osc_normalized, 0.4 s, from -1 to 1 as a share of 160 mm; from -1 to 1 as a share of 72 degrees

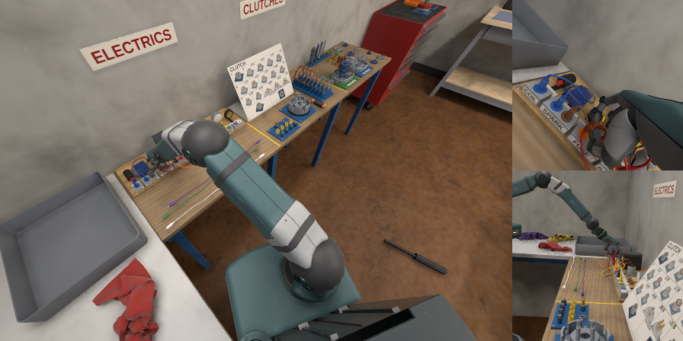R 661 399 912, 12 7 -99, 83 53 14, 0, tips 16 34 107, 25 55 108, 6 44 69. Base. Camera 9 151 1629, 56 -18 -81, -30 -95 0

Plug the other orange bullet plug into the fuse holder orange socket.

[-0.004, -0.006, -0.017, 0.000, 0.000, 0.000, 0.99, 0.001, 0.015, -0.013, 0.002, -0.020, -0.012, 0.000, 0.001, -0.009, 0.000, 0.000, 0.000]
